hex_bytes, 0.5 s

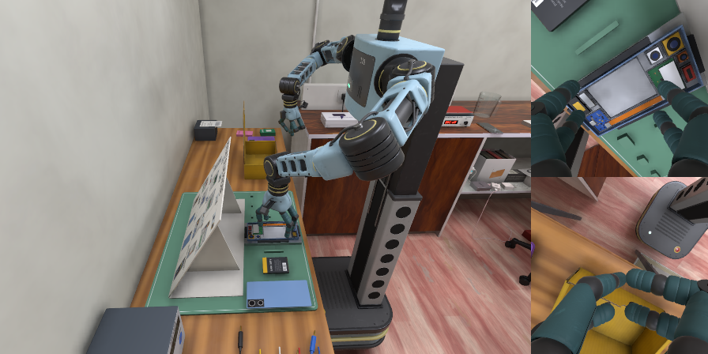R 130 536 1212, 12 99 8, 55 0 -84, 0, tips 1 0 133, 19 13 106, -19 13 105, -19 -12 105. L 44 619 685, 0 100 1, -86 0 50, 78, tips 19 46 131, 19 -48 131, -19 -47 131, -19 47 132. Base. Camera 676, 1 54 84, 100 -2 0

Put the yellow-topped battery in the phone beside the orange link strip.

8018057FE800800800FFF800800800800800800800800800800800800B9D63574B7FD80F3C84988008198008007E27FE8007F280080081D800800800800
